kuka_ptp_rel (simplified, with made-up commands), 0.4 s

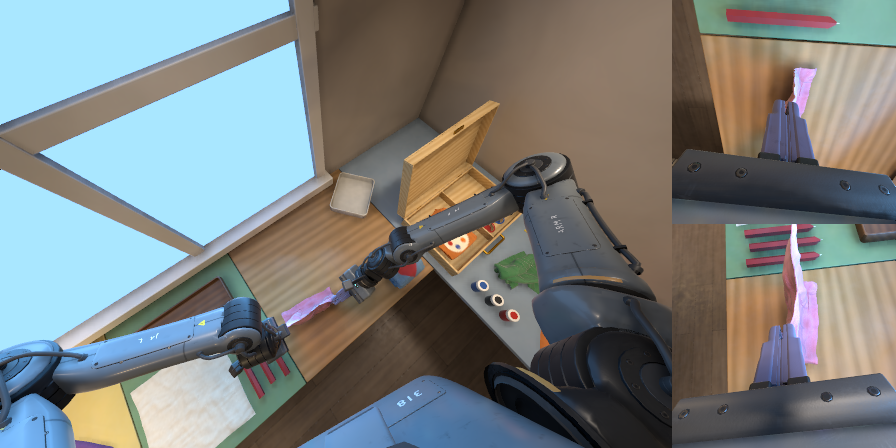R joints 71 47 -127 118 -13 -2 -146, 270 -57 222, -10 70 -71, 96 25 11, 2. L joints 71 34 -113 128 -73 -35 99, 247 144 226, 3 0 -100, 99 11 3, 2. Torso joints 636. Base. Head -25 67. Camera 213 -25 965, 36 -17 -92, -42 -91 0

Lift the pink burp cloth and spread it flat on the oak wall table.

R: PTP_REL {A1 3.48, A2 -1.36, A3 4.40, A4 2.42, A5 -3.57, A6 -5.82, A7 13.73}
R: GRIP(0.0)
L: PTP_REL {A1 10.80, A2 4.01, A3 -0.08, A4 -5.11, A5 3.47, A6 14.11, A7 -18.81}
L: GRIP(0.0)
